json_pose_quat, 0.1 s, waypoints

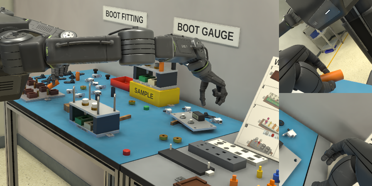R 683 -300 122, 0 0 -100, 98 -19 0, 42, tips 13 12 104, 20 66 106, 5 67 106, -8 34 55, -18 33 50. L 331 160 120, -27 -27 -93, 55 75 -37, 6, tips 13 -26 104, 13 -52 105, 6 -38 53, -8 -35 47, -18 -35 43. Base. Camera -338 -1383 549, 54 80 -27, 83 -55 4
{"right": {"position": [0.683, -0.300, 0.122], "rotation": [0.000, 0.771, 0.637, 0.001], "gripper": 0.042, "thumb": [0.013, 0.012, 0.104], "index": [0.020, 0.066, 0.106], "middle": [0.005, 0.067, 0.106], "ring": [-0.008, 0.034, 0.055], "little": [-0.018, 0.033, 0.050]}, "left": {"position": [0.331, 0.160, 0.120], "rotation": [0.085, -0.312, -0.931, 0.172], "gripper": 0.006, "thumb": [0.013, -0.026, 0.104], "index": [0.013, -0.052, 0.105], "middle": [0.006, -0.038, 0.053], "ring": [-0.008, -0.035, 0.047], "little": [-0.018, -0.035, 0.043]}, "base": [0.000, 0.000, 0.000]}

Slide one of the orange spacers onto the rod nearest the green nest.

{"right": {"position": [0.683, -0.301, 0.122], "index": [0.020, 0.067, 0.106], "middle": [0.005, 0.067, 0.105], "little": [-0.018, 0.033, 0.049]}, "left": {"position": [0.335, 0.108, 0.160], "rotation": [-0.094, -0.429, -0.861, 0.256], "gripper": 0.000, "thumb": [0.014, -0.040, 0.100], "index": [0.015, -0.039, 0.100], "middle": [0.005, -0.037, 0.053], "ring": [-0.008, -0.035, 0.048], "little": [-0.018, -0.034, 0.043]}}
